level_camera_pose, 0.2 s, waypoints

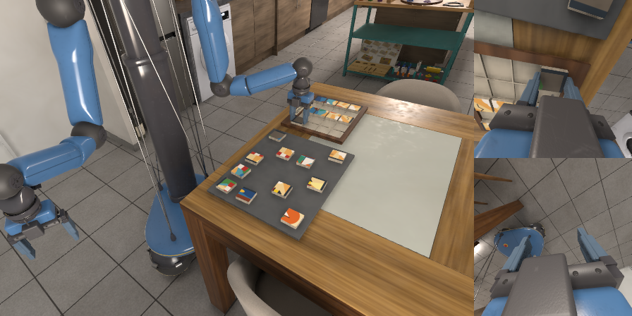R -522 597 421, 0 100 0, -87 0 -49, 94. L 212 660 1031, 0 100 0, -80 0 60, 49. Base. Camera 1452, -5 64 77, 100 8 0
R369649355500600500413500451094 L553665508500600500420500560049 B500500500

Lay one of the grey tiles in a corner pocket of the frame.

L553666508500600500420500560036
